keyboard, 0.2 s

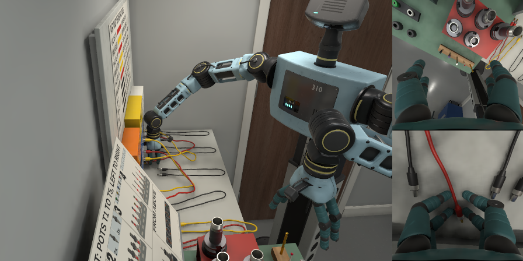R -161 831 1153, 0 100 0, 23 0 -97, 18, tips 19 -18 130, 19 16 130, -19 16 130, -19 -16 130. L 257 471 459, 0 100 0, -60 0 80, 112, tips 19 66 131, 19 -66 131, -19 -66 131, -19 66 131. Base. Camera 1646, 3 49 87, 100 -5 0

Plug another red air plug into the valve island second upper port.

R> x4 index 0 -1 -1 middle 0 -1 -1 ring 0 1 -1
